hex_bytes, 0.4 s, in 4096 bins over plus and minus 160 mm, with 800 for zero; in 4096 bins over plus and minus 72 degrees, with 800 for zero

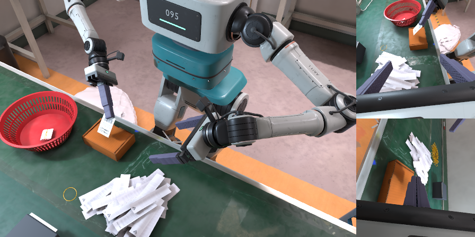R -242 763 705, 24 49 -84, -33 -77 -55, 0. L -35 683 528, -66 65 38, 50 0 86, 128. Base. Camera 881, -1 74 67, 100 1 0

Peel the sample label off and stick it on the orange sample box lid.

7BF7DC8607FE80880CFF9800800800800800800001800800800
